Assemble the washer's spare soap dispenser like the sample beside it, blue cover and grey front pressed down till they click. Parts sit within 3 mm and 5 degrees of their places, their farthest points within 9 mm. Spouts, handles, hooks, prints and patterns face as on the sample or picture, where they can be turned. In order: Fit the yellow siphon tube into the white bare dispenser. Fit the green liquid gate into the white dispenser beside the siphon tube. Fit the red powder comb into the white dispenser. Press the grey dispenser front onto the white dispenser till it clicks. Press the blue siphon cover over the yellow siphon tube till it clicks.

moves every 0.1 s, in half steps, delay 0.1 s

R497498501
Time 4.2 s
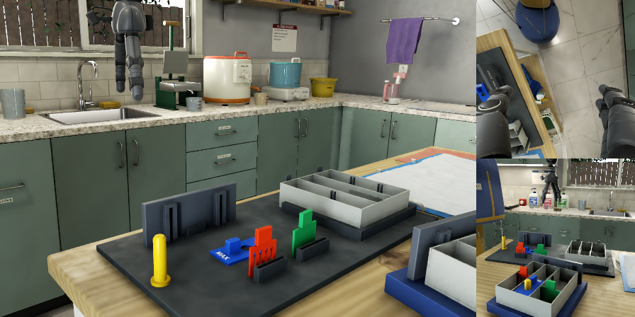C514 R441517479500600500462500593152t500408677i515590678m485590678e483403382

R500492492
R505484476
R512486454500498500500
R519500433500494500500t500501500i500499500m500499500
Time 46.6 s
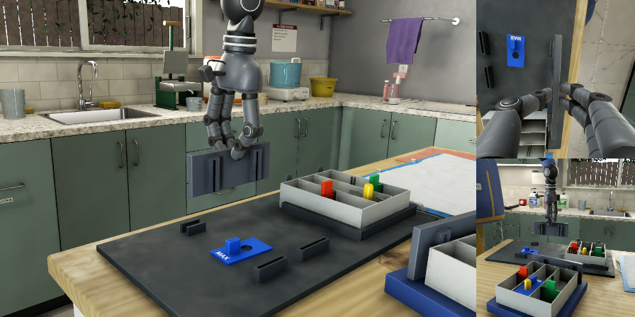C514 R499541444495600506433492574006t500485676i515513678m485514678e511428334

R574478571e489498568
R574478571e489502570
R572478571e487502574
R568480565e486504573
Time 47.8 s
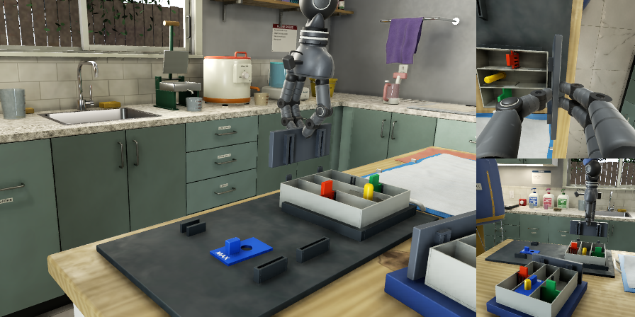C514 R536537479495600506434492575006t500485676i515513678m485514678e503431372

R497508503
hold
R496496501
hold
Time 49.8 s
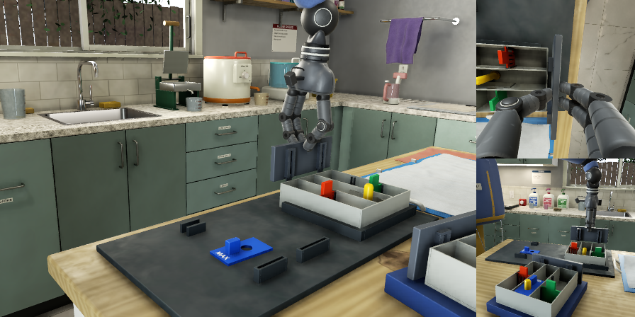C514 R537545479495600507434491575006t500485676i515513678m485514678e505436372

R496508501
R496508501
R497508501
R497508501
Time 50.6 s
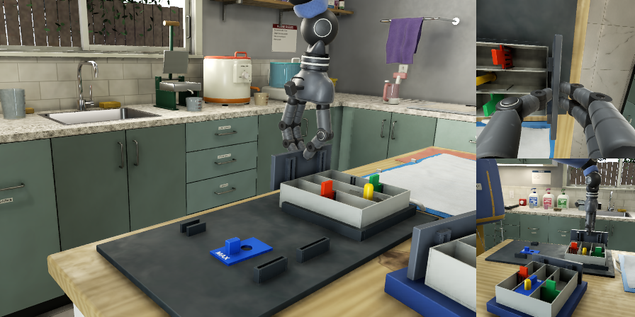C514 R537550479494600507434491575006t500485676i515513678m485514678e506439372

R497508501
R497508501
R497510501
R497508501
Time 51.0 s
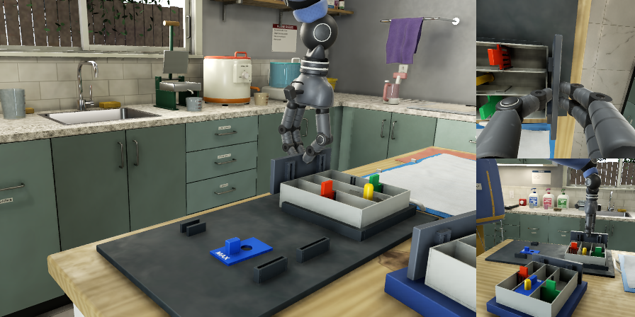C514 R537552479495600507434491575006t500485676i515513678m485514678e506440373

R496508501
R496508501
R498508499
R498508499
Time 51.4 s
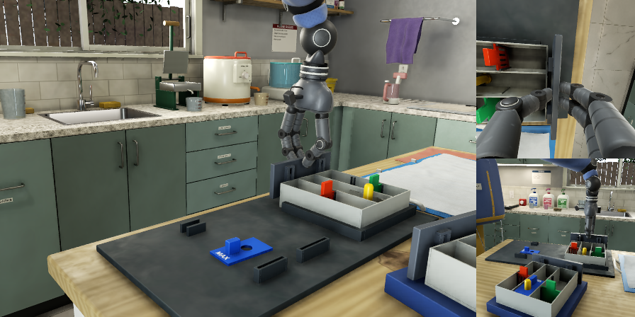C514 R537554479495600507434491575006t500485676i515513678m485514678e506441373

R497506501
R497508501
R497508501
R496508501
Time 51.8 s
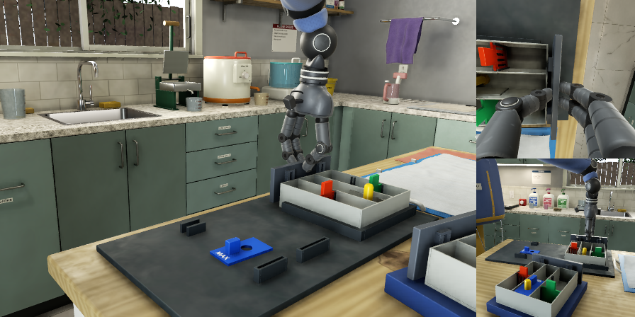C514 R537557479495600507434491575006t500485676i515513678m485514678e507443373

R496506501
hold
Rt500519492m500485494
hold
hold
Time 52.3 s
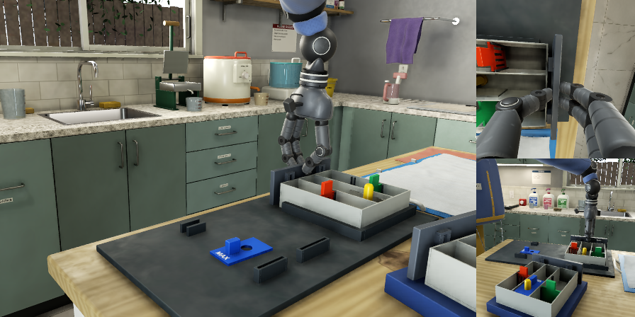C514 R537558479495600507434491575006t500485676i515513678m485514678e507444373

R496506499
R498510499
R498512499
R496516499
hold
Rt500519491
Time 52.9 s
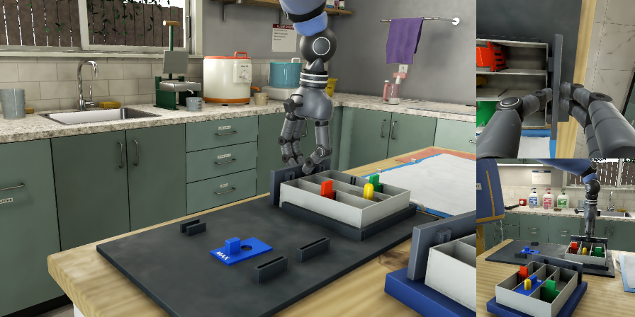C514 R537558479495600507434491575006t500485676i515513678m485514678e507444373

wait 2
R498508499
R498504499t500515494i500487495m500489496
R498502499t500505498i500495498m500496498
R496500499t500499500i500501500m500501500
Rt500498500i500502500m500502500
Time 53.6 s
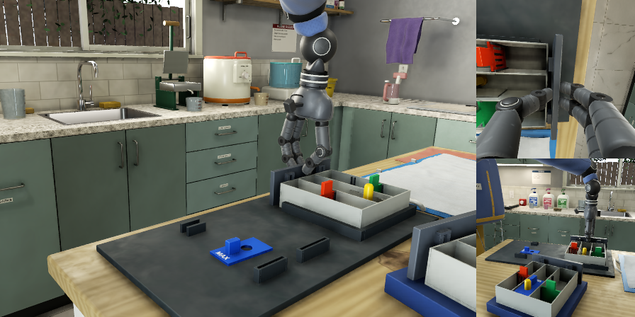C514 R537558479494600507434491575007t500485676i515514678m485515678e507444373

Rt500497500i500503500m500503500
Rt500496500i500504500m500504500
R497500501t500493500i500507500m500506500
Rt500491500m500504500
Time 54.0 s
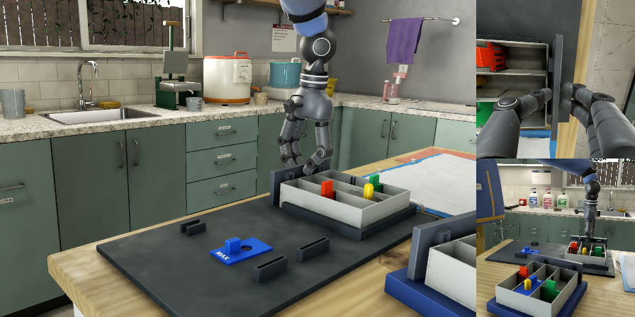C514 R537559479495600507434491575014t500482676i515518679m485519678e507444373

Rt500495500i500503499
R494484498t500499500m500501500
R494464494
R486450479
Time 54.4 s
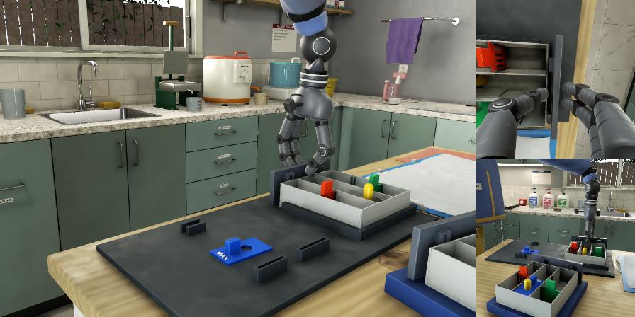C514 R537557479495600507434491575024t500475676i515522678m485522678e507444372

R474448456t500500501i500502500m500502500e504462453
R461460431500502500500
R452482414t500499500m500501500
R448500406
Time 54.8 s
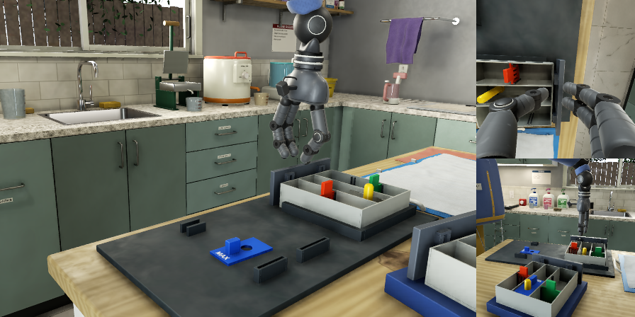C514 R532548468496600507435492575025t500476677i515523678m485523678e508436361

R448510406497502501500
R447512408e513498412
R446514405
R446512404
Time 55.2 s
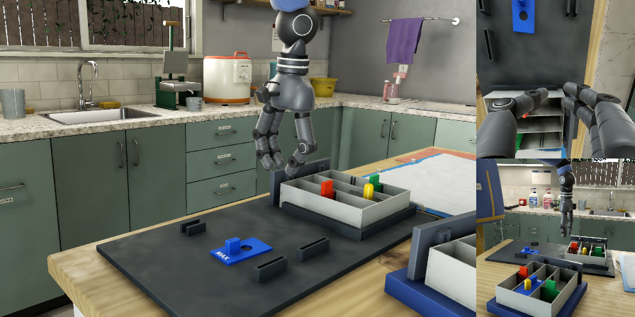C514 R521551448496600507435492576026t500475676i515524678m485523678e512434341

R444512403499502502500
R448512406e502506413
R450512411497502501500
R452510418
